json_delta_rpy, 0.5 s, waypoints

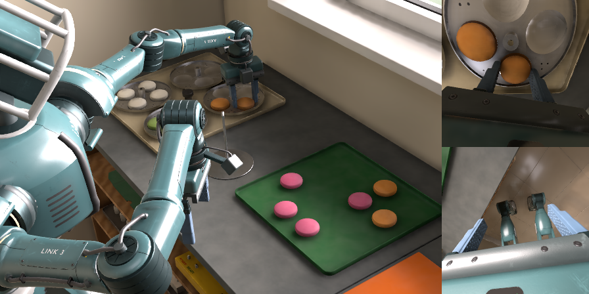R 353 0 994, 0 0 -100, 0 -100 0, 110. L 299 762 788, 1 1 -100, 86 51 1, 52. Base. Camera 668 -983 1824, -21 81 -55, 98 19 -9

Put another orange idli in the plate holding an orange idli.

{"left": {"position": {"x": -0.3, "y": 0.4, "z": -0.3}, "rotation": {"roll": -0.4, "pitch": -0.2, "yaw": 0.0}, "grip": 0.58}, "base": {"forward": 0.0, "left": 0.1, "turn_left": 0.0}}
